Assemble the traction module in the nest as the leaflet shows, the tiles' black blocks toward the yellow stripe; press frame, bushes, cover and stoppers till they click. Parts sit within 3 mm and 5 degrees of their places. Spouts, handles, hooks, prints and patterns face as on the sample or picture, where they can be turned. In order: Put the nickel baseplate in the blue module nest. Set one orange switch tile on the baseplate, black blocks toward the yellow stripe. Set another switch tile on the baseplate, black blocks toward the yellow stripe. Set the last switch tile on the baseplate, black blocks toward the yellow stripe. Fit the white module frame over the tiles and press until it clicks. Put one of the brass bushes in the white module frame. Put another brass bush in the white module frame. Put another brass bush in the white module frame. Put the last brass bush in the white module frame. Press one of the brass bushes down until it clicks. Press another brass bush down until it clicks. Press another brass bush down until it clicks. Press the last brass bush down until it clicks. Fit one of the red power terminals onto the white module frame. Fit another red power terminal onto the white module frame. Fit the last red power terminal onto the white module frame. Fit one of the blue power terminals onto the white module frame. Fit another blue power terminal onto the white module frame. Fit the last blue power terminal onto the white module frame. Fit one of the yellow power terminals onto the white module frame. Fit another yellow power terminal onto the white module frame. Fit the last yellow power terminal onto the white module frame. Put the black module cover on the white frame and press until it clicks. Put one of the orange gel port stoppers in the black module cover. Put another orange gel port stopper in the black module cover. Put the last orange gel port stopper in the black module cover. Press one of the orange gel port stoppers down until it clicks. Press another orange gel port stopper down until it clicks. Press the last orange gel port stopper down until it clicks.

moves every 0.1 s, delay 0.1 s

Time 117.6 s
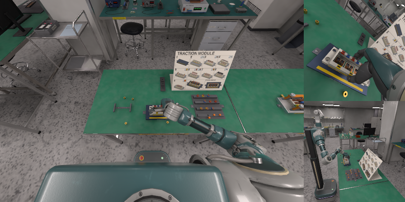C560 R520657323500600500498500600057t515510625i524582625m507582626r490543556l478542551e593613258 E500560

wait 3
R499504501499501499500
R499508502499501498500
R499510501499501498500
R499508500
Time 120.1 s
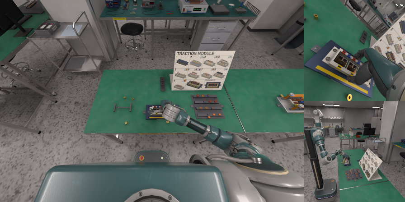C560 R520664326501600500499500600055t515509624i523579625m506579623r490543556l478542551e591615259 E500560

R501516498
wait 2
R501511498
R501507498
R500503498
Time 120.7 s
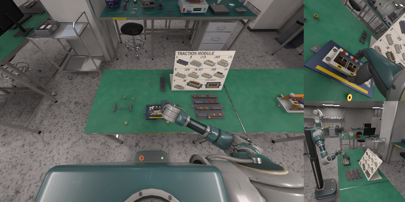C560 R520664325501600500499500600055t515509624i523579625m506579624r490543556l478542551e591615258 E500560

R500500498
R500500498
hold
hold
Rt501525497i499489499m500489498
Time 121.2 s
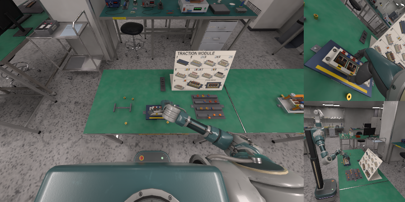C560 R520663324502600499499501600055t515510624i523580625m506580624r490543556l478542551e591614257 E500560

Rt500499500i500499500m500499500
Ri500501500m500501500
Rt500499500i500502500m500502500
Rt500499500i500502500m500502500
Rt500498500i500502500m500502500
Rt500494499i500508500m500508500r500498503l500498503
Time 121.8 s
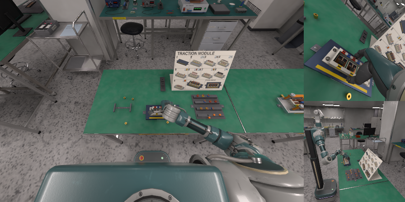C560 R520664324502600499499502600061t515507624i523583625m506583625r490543556l478542551e591614257 E500560

Rt500491500i500512500m500512501r500499503l500499503
Rt500494500i500508500m500509501r500498506l501498506
Rt500498500m500503500r500500504l500499504
Rt500501500r500500502l500500503
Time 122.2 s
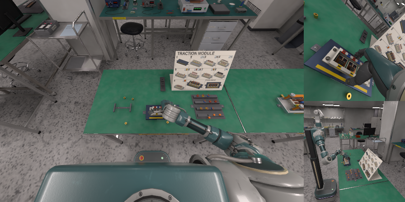C560 R520664324502600498499502600080t515498624i523594625m506594626r490541561l478540556e591614257 E500560

Rr500500502l500500502
Rr500500502
Rt500501500r500500502
Rr500500502l501500501
hold
Rr500499501
